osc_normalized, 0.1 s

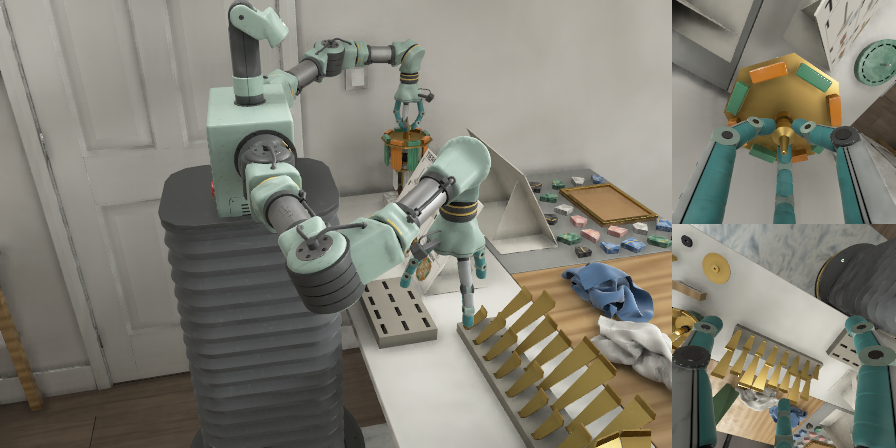R 336 -451 372, 0 0 -100, 0 100 0, 142, tips 0 -82 147, 71 41 147, -71 41 147. L 542 564 303, 0 0 -100, -45 -90 0, 23, tips 0 19 147, 17 -10 146, -17 -9 146. Base. Camera 17 -1238 969, 13 86 -49, 99 -16 -3

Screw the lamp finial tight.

[0.000, 0.000, 0.000, 0.000, 0.000, 0.000, -1.00, 0.000, 0.000, 0.000, 0.000, 0.000, 0.000, 0.000, 0.000, 0.000, 0.000, 0.000, 0.000, 0.000, 0.000, -0.006, 0.63, 0.000, 0.011, 0.000, 0.011, -0.005, 0.001, -0.007, -0.006, 0.001, 0.000, 0.000, 0.000]
